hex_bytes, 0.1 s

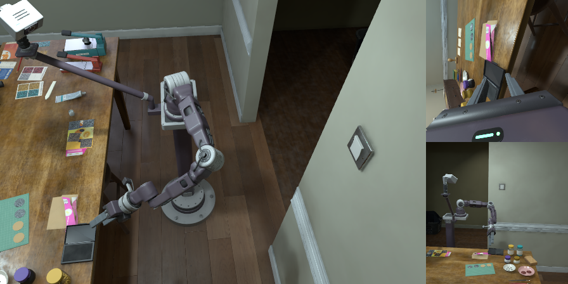R -393 1115 497, -75 64 -16, 50 71 49, 46. Camera 1928, 2 79 62, 100 -2 0

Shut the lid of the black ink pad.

7EF82C85A80080080094A
